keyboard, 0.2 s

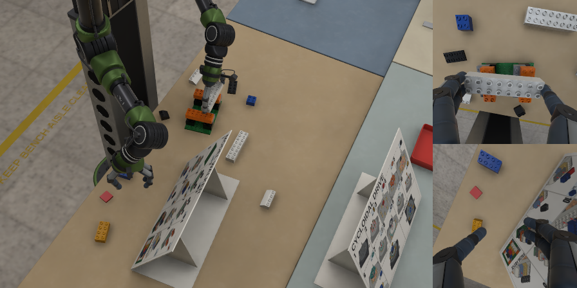R -224 1372 828, 0 100 0, 98 0 21, 63, tips 0 -40 145, 12 40 146, -12 40 146. L 13 1414 1214, 2 100 3, -37 4 -93, 122, tips 0 69 146, 12 -70 146, -12 -70 146. Base. Camera 1536, 2 82 58, 100 -2 0

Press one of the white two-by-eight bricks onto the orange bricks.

L> a5 f9 w1 k1 q2 x15
